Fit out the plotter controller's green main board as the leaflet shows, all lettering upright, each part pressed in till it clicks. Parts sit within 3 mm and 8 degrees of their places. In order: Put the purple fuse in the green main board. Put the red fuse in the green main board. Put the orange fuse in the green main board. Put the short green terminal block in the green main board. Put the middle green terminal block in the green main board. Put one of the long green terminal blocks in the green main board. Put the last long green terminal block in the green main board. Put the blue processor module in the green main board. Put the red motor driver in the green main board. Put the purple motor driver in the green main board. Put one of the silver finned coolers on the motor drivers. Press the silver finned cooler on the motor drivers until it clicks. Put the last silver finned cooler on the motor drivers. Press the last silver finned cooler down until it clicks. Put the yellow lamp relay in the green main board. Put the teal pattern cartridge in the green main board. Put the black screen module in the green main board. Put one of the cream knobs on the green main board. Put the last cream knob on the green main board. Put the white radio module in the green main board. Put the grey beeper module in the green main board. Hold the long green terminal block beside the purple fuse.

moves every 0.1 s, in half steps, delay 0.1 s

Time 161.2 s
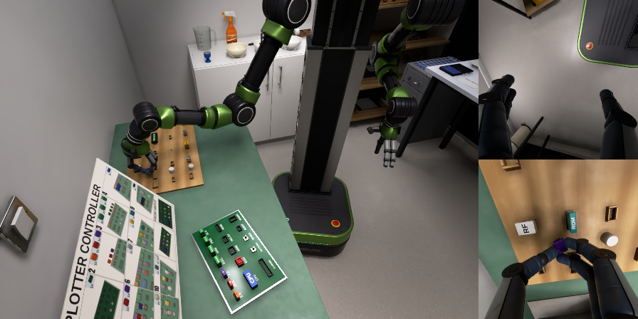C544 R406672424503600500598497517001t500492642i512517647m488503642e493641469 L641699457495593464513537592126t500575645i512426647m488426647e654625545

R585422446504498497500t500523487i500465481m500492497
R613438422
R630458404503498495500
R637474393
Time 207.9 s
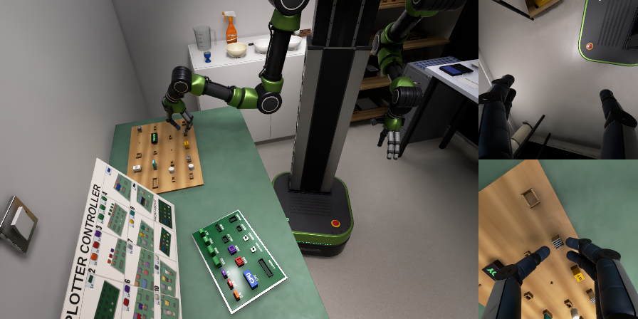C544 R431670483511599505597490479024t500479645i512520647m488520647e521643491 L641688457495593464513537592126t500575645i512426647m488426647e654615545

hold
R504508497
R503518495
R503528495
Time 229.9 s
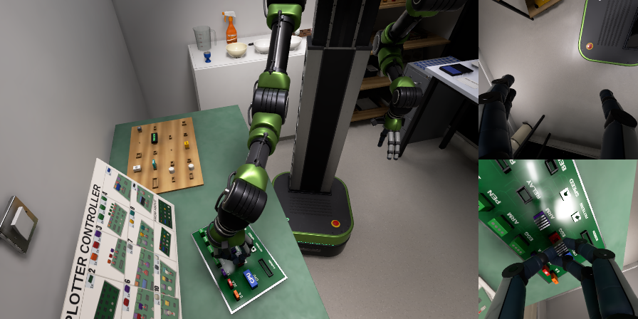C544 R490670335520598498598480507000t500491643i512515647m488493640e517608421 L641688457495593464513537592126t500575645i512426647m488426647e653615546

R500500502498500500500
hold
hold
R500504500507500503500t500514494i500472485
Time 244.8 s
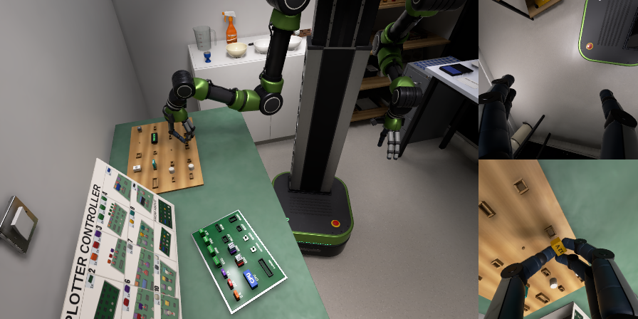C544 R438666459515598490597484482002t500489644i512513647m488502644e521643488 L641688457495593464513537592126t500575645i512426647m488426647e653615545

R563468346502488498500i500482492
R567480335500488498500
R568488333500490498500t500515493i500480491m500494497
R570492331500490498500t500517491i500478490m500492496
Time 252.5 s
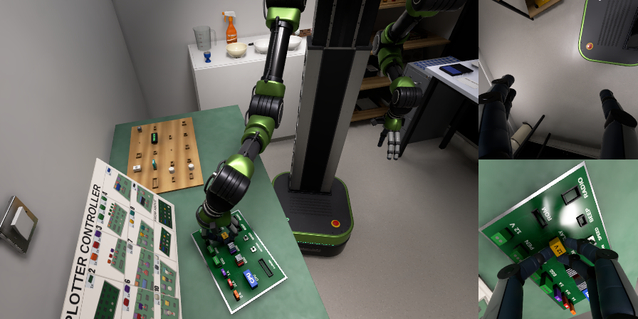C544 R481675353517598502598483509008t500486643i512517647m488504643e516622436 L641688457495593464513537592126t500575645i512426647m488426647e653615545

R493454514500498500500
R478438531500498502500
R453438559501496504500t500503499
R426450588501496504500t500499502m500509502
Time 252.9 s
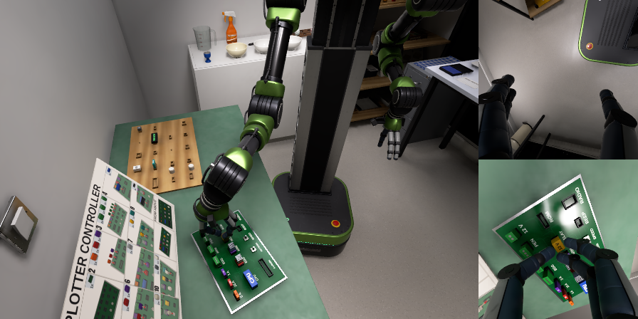C544 R479668356517599502598483510006t500487642i512517647m488504643e515622437 L641688457495593464513537592126t500575645i512426647m488426647e653615545

R403466614499494504500t500497502m500511502
R390478631499494504500t500496502m500510502
R385484640t500497502m500506502
R384486642501496504500i500499500
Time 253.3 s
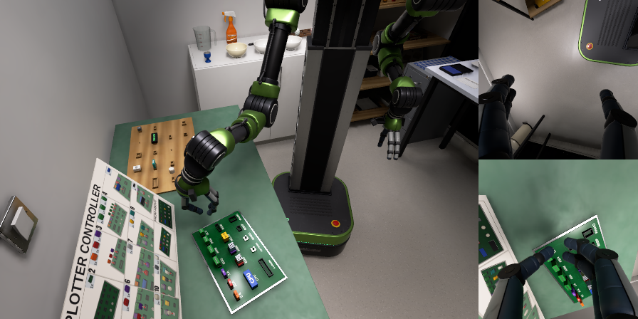C544 R463663373514599502598485513014t500485644i512517647m488514646e512628446 L641688457495593464513537592126t500575645i512426647m488426647e653615545

R384490642501496504500t500498501m500502501
R382490640501496506500
R382492640501496506500
R382492640499496504500
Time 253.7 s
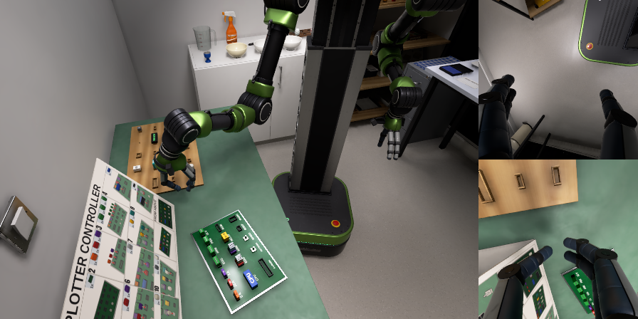C544 R444661395512599502598487515017t500482646i512516647m488516647e507633458 L641688457495593464513537592126t500575645i512426647m488426647e653615545

R383492640499494504500
R384494642499494504500
R389496635499494506500
R399500625499496506500
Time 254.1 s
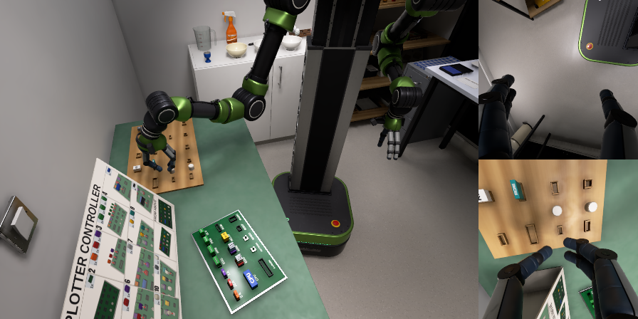C544 R425661418511599502598489518017t500482646i512516647m488516647e502634467 L641688457495593464513537592126t500575645i512426647m488426647e653615545

R417506603499496506500
R438516578
R459522551501496504500
R479520529
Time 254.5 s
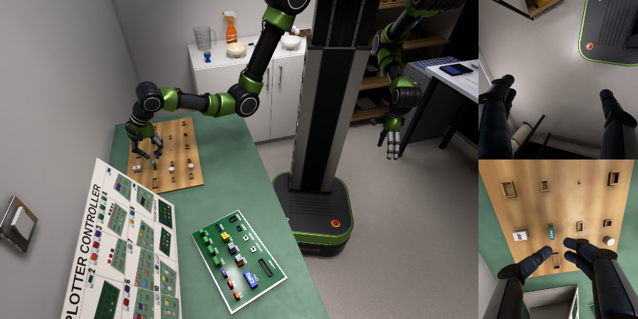C544 R411662433508600501598492520017t500482646i512516647m488516647e497633473 L641688457495593464513537592126t500575645i512426647m488426647e653615545

R492514512
R501508504500500502500
hold
hold
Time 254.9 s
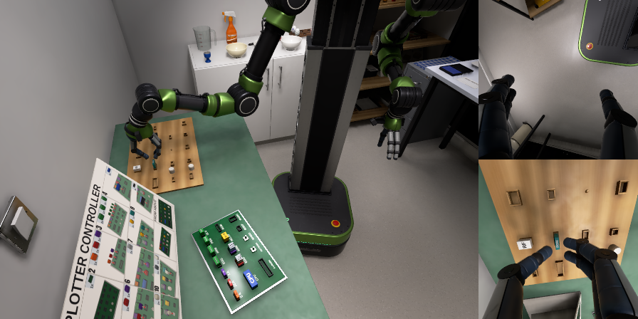C544 R409665436507600502597493521017t500482646i512516647m488516647e496634475 L641688457495593464513537592126t500575645i512426647m488426647e653615545

R502498500
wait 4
R504496499
hold
hold
hold
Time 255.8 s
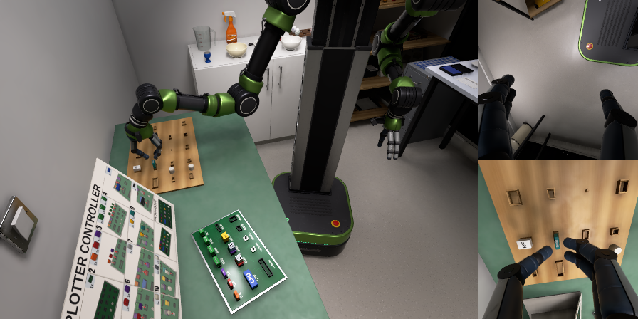C544 R409665435507600502597493521017t500482646i512516647m488516647e497634475 L641688457495593464513537592126t500575645i512426647m488426647e653615545

R502506500
R502514498
R502522498
R504526497500498500500
R502530498
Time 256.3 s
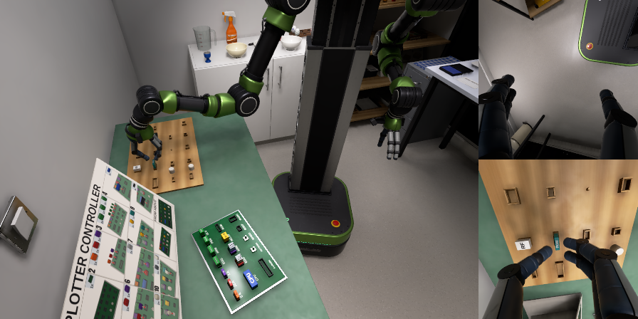C544 R409667435507600502597493521017t500482646i512516647m488516647e497634475 L641688457495593464513537592126t500575645i512426647m488426647e653615545

R502534500
R502528500
R502520500
hold
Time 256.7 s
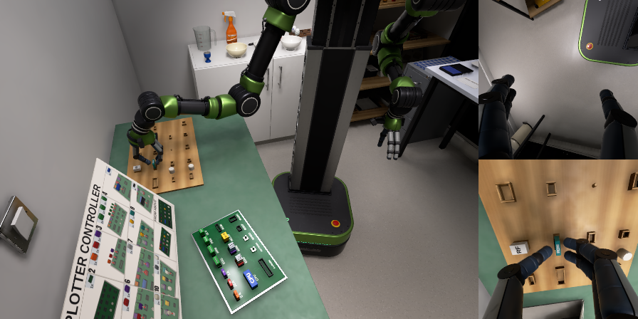C544 R409672435507600502597493522017t500482646i512516647m488516647e498634475 L641688457495593464513537592126t500575645i512426647m488426647e653615545

hold
R502500502
R502500502
hold
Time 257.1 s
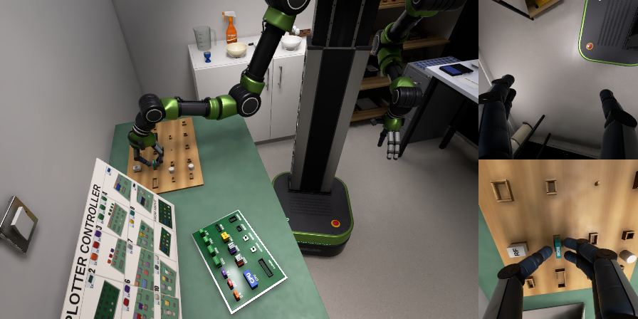C544 R409674435507600502597493522017t500482646i512516647m488516647e498635475 L641688457495593464513537592126t500575645i512426647m488426647e653615545

hold
R503498504
R501498504t500505500i500496500m500495500
R501498504i500495500
Rt500505500i500495500m500494500
Rt500505500i500495500m500494500
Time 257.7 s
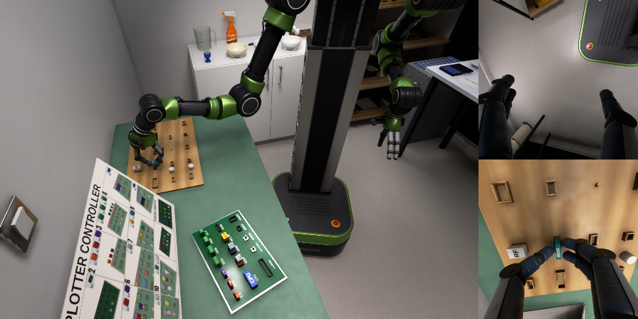C544 R409674435507600502597493522011t500485646i512514647m488513647e498635475 L641688457495593464513537592126t500575645i512426647m488426647e653615545

Rt500505500i500495500m500494500
Rt500501500i500497500m500499500
Rt500513493i500490495m500489495
R502500502t500526484i500480489m500479488
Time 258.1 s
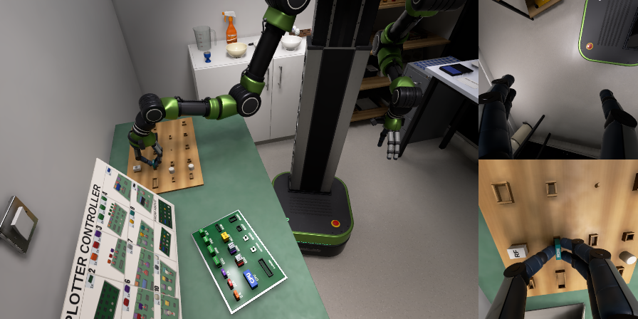C544 R409674435507600502597493522005t500488646i512511648m488510648e498635475 L641688457495593464513537592126t500575645i512426647m488426647e653615545

Rt500534476i500473484m500472483
hold
Rt500531479i500473485m500472484
Rm500471483
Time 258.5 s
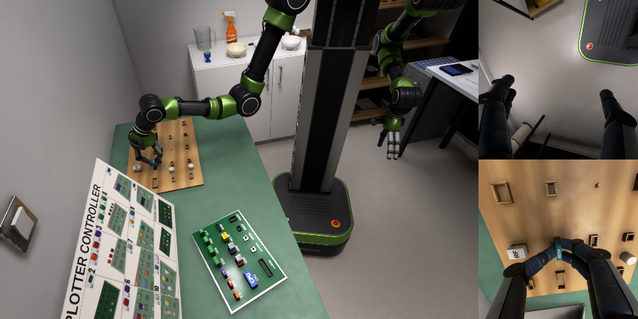C544 R409674435507600502597493522001t500491644i512510646m488509647e498635475 L641688457495593464513537592126t500575645i512426647m488426647e653615545

R502498500i500473484
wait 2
R502482500
R504464499
R514440487498498500500
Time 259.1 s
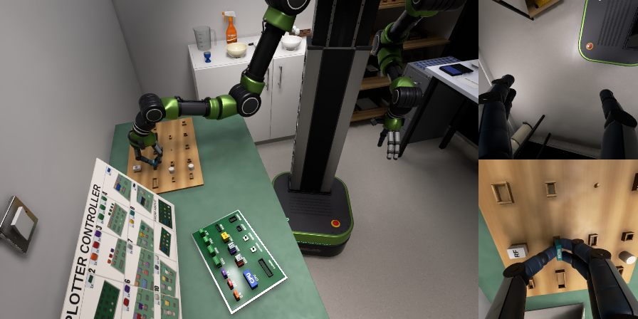C544 R409673435507600502597493522001t500491644i512509646m488509647e498635475 L641688457495593464513537592126t500575645i512426647m488426647e653615545

R529428472498496500500
R554430442500490500500
R579442417502488498500
R601460394502486498500
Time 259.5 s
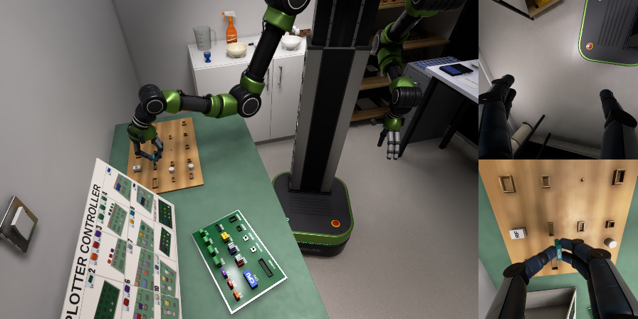C544 R414662430507600501597493525001t500491644i512509646m488509647e498634474 L641688457495593464513537592126t500575645i512426647m488426647e653615545

R613474381502486498500
R618484376502486498500
R619490374500488498500
R619494374500488498500
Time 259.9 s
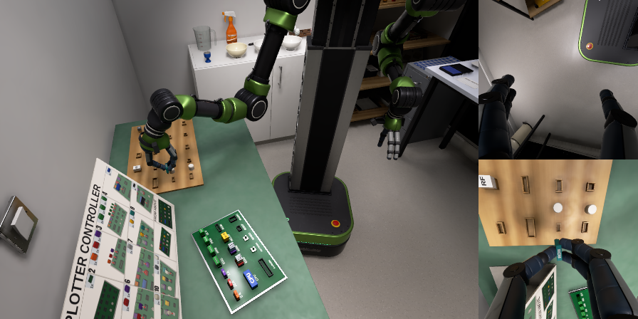C544 R432658411507600503594492532001t500491644i512509646m488509647e504635468 L641688457495593464513537592126t500575645i512426647m488426647e654615545

R619496374500488498500
R619500374500488498500
R619502374500488498500
R617506374500488498500
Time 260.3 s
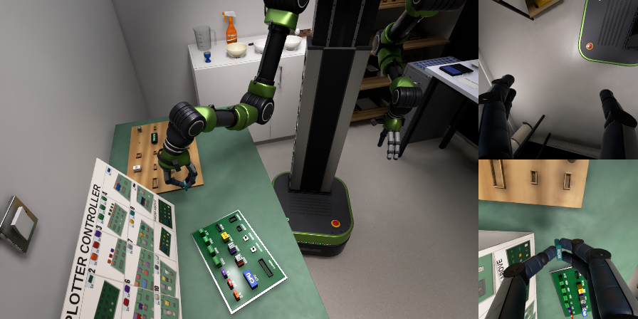C544 R451658390508600504592491539001t500491644i512509646m488509647e509634460 L641688457495593464513537592126t500575645i512426647m488426647e654615545

R616512378500486498500
R604524391502486498500t500530480i500472484m500471482
R588536409500486498500
R561546439500490498500
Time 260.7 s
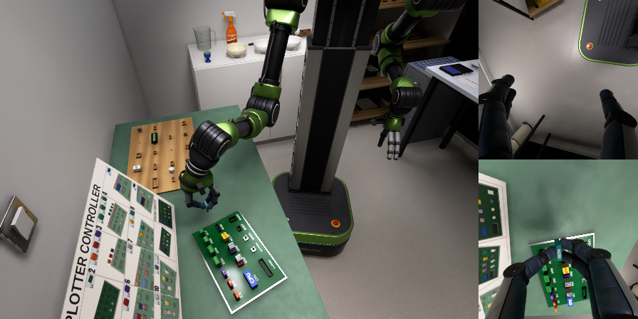C544 R469661371509599506589490545001t500491644i512509646m488509646e514631451 L641688457495593464513537592126t500575645i512426647m488426647e653615545

R538552464500492498500
R519544484
R509530494
hold
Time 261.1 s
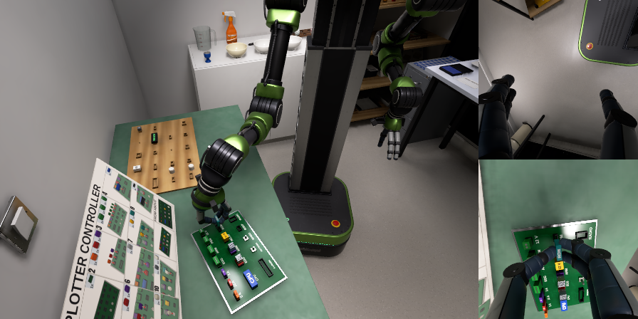C544 R475669365509599506586489549001t500491644i512509646m488509646e517630448 L641688457495593464513537592126t500575645i512426647m488426647e653615545

R500506502
R500500502498500500500
hold
hold
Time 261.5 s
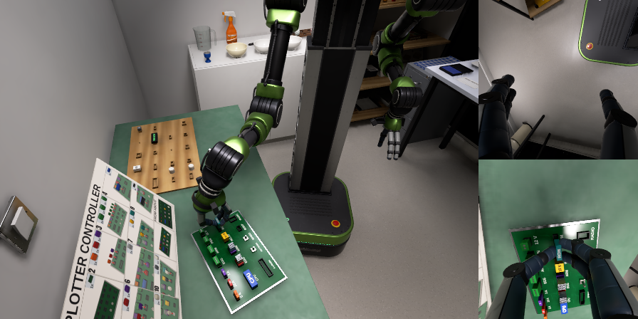C544 R475670364509599506586489549001t500491644i512509646m488509646e517630448 L641688457495593464513537592126t500575645i512426647m488426647e653615545

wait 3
R499498504
Rt500530481
hold
hold
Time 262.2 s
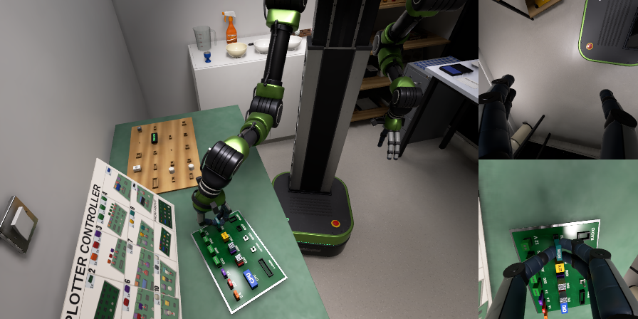C544 R475670365509599506586489549001t500491644i512509646m488509646e517631449 L641688457495593464513537592126t500575645i512426647m488426647e653615545

hold
R500502502501498496500
R498504502502494491500
R498506500502494491500
hold
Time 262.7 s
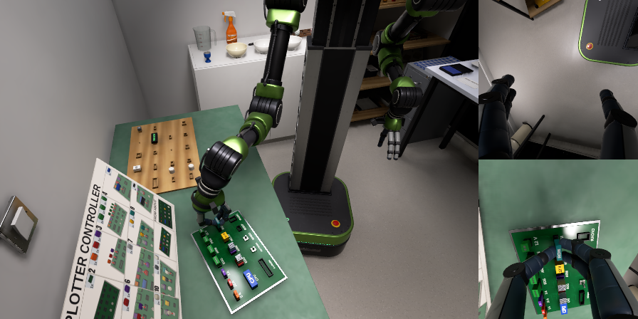C544 R475670365511599506586487550001t500491644i512509646m488509646e516630448 L641688457495593464513537592126t500575645i512426647m488426647e653615545

R500502502
hold
hold
R502500502
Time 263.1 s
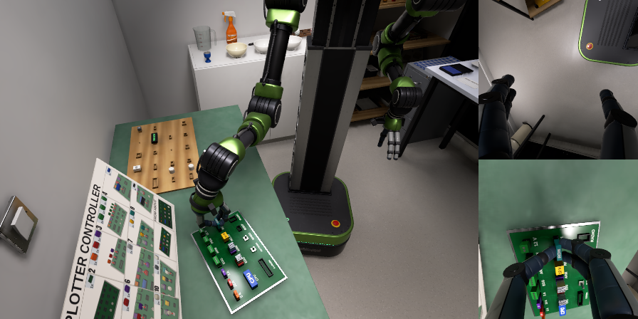C544 R474671365513599507584485551001t500491644i512509646m488509646e516630448 L641688457495593464513537592126t500575645i512426647m488426647e653615545

R502502500
R502504500
R502508500
R502512502
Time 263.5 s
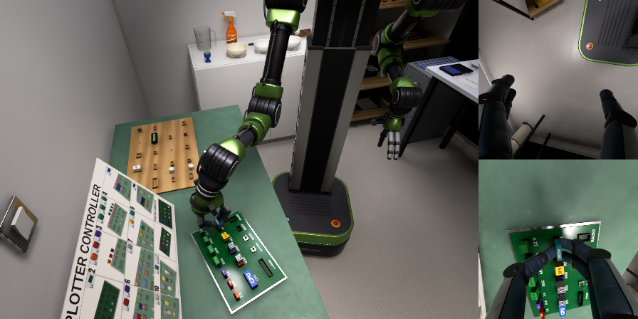C544 R475672365513599507584485551001t500491644i512509646m488509646e516630448 L641688457495593464513537592126t500575645i512426647m488426647e653615545

R500514502
R501518504t500529482i500472483m500470481
R500522502
R500526502
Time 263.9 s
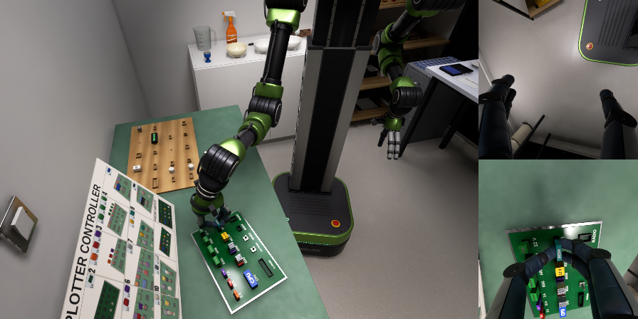C544 R475672365513599507584486552001t500491644i512509646m488509646e516630448 L642688457495593464513537592126t500575645i512426647m488426647e653615545

R502530502
R502528502
Rt500531479i500473486m500472485
R500502498500500500500
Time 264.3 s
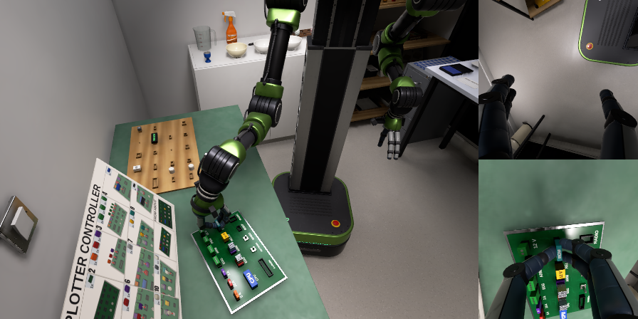C544 R475674365513599506585486551001t500491644i512510646m488509646e516630448 L642688458495593464513537592126t500575645i512426647m488426647e653615545

R500502500
R500502500
hold
hold
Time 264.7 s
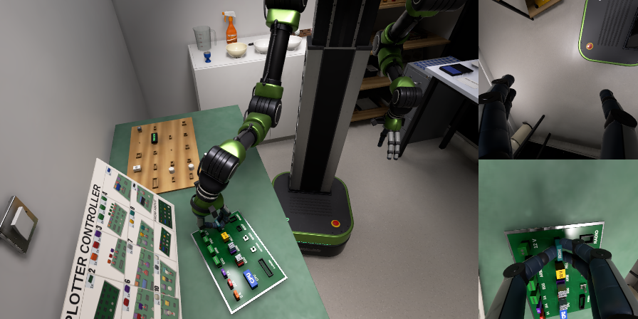C544 R474674365513599507585485551001t500492643i512510646m488509646e516630448 L641688457495593464513537592126t500575645i512426647m488426647e653615545

hold
R502502502t500529481i500474486m500473485
Rt500515492i500487494m500486494
R502500502t500499500i500500501m500500501
Rt500499500i500501500m500501500
Rt500498500i500503500m500503500
Rt500498499i500503499m500503499
